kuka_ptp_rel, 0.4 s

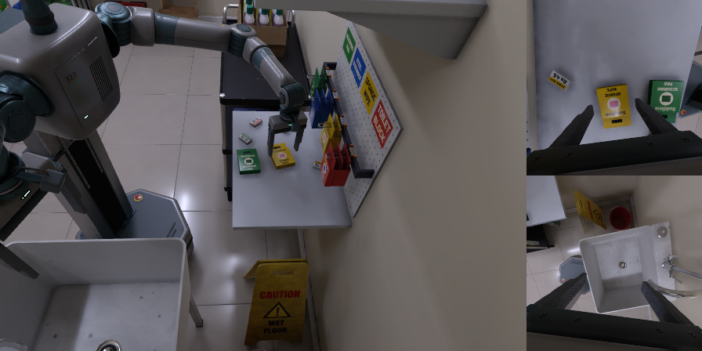R joints 2 114 21 118 -58 97 -146, 387 -463 406, 0 0 -100, 0 -100 0, 128. L joints 76 34 -82 82 79 -88 -8, 690 228 61, 0 0 -100, -82 -57 0, 97. Torso joints 767. Base. Camera 803 -638 974, -13 61 -78, 96 28 7

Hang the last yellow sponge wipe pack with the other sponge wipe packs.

L: PTP_REL {A1 -2.79, A2 -0.83, A3 -0.49, A4 -2.05, A5 -1.91, A6 2.55, A7 -0.93}
